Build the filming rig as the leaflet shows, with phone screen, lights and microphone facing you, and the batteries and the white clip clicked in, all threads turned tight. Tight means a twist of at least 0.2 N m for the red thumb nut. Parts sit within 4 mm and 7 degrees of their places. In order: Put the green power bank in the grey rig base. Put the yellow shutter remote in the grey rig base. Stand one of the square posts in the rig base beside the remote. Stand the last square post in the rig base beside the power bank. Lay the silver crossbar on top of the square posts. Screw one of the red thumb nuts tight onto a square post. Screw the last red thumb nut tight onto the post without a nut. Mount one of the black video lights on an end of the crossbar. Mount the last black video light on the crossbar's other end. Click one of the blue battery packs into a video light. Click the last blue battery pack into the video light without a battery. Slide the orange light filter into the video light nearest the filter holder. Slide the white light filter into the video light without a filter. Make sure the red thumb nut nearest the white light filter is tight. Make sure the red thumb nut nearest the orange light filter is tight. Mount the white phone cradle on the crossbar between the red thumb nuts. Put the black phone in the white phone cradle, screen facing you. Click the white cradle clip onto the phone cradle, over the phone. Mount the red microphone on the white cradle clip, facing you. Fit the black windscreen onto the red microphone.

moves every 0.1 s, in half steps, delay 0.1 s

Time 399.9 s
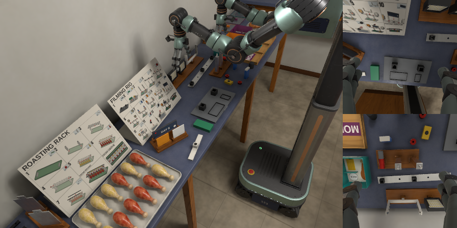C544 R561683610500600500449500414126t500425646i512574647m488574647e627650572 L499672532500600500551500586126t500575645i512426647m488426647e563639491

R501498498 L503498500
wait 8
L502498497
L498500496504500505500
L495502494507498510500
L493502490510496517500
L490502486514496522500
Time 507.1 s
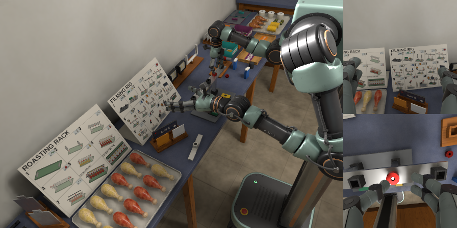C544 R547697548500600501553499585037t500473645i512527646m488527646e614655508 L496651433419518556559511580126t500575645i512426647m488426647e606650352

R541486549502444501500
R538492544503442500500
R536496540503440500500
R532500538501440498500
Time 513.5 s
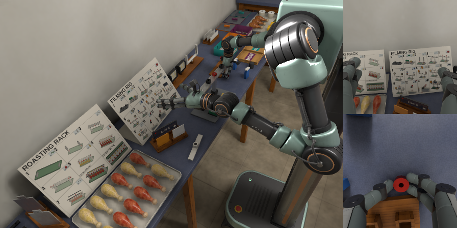C544 R570742587500600500442500419021t500481645i512519646m488519646e618649533 L487651438419518556559511580126t500575645i512426647m488426647e597650357

Rt500515494i500488496m500488496
R501498498t500522490i500482493m500482493
Rt500519491i500485494m500486494
Rt500514494i500488496m500490496
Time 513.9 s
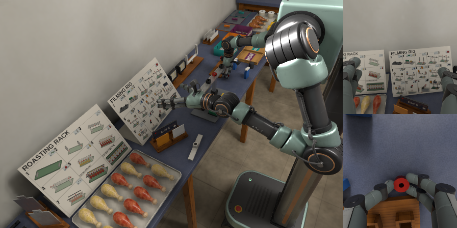C544 R570742587500600500442500419016t500484644i512518646m488516646e618649533 L488651438419518556559511580126t500575645i512426647m488426647e597650357

Rt500513495
hold
hold
R495484497500504500500
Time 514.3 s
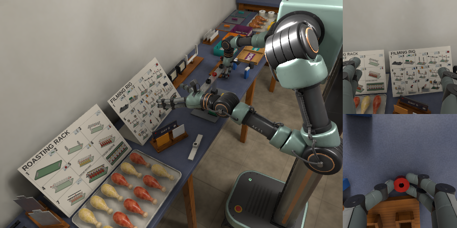C544 R570742587500600500442500419017t500483644i512518646m488516646e618649533 L488651438419518556559511580126t500575645i512426647m488426647e597650357

R487466494500510500500
R468450487497522500500
R449438479494532501500
R435426471492544501500
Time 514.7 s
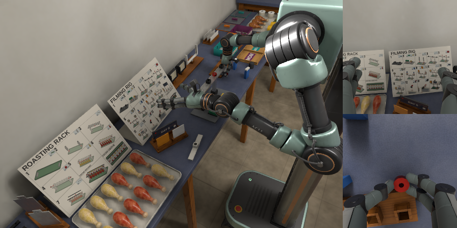C544 R565735585500600499433499426017t500483644i512518646m488516646e618649532 L488650438419518556559511580126t500575645i512426647m488426647e597650357

R434420465490552500500
R432420457492554497500
R433424450495552497500t500515494i500487495m500489496
R430430446500546497500t500514495i500488496m500490497
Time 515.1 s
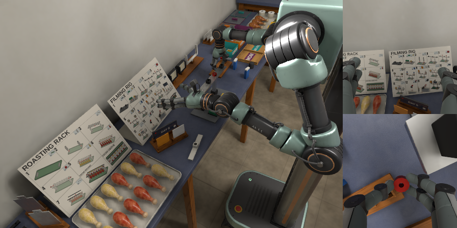C544 R551718577499600494411496455017t500483644i512518646m488516646e611649530 L487651438419518556559511580126t500575645i512426647m488426647e597650357

R426436445501538498500
R422442447503530500500
R417446448503528500500
R414448449504524498500
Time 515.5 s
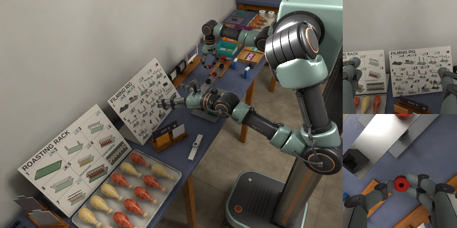C544 R535705566499600495402498481017t500483645i512518646m488516646e599648523 L488651438419518556558511580126t500575645i512426647m488426647e598650357

R414450449504522498500
R415452450503520500500t500513494
R419456452503518500500t500513495
R430464460503518500500
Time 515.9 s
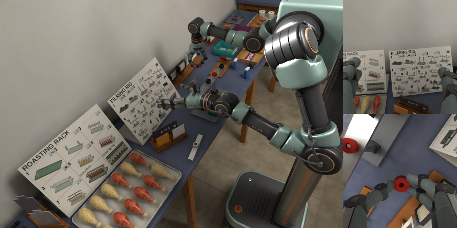C544 R516695556499600498400499497017t500483645i512518646m488516646e583642516 L487651438419518556558511580126t500575645i512426647m488426647e598650357

R444472468502518501500
R468484482
hold
hold
